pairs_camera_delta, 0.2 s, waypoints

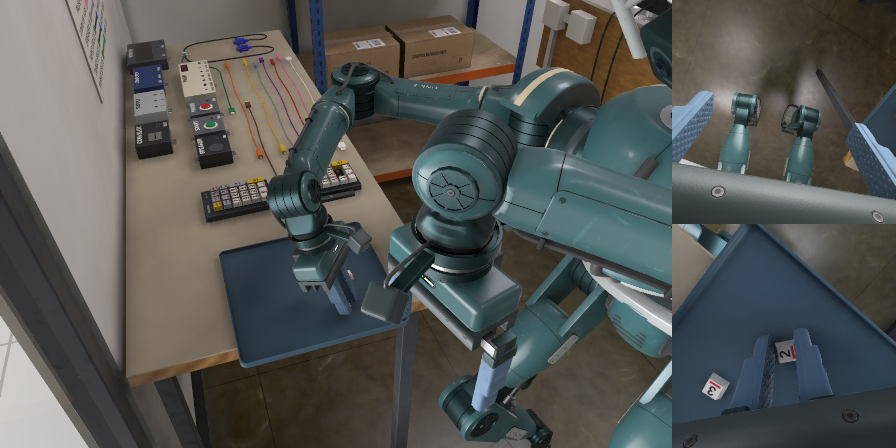R 17 123 853, 36 79 50, -34 61 -71, 18. L 98 118 506, 4 77 64, -53 -53 67, 110. Base. Camera 1465, -4 -77 -64

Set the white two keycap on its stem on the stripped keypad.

R: grip=-8 | base forward=+0 left=+0 turn_left=+0.0
